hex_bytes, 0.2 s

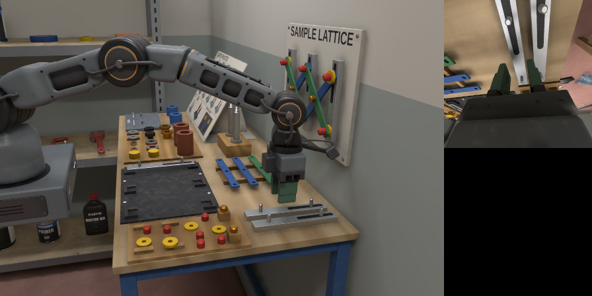R 135 384 760, 0 100 0, 21 0 -98, 33. Base. Camera 440, 0 34 94, 100 0 0

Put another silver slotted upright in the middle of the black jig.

7FF80190A800800800A53800800800
